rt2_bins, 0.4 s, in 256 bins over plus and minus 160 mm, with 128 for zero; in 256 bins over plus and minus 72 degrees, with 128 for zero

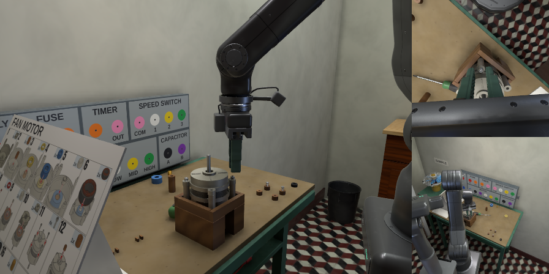R 440 43 171, 0 0 -100, -48 88 0, 18. Base. Camera 243 608 381, 41 -88 -24, -91 -42 -1

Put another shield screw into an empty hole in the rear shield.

0 120 100 128 128 128 105 195 128 128 128
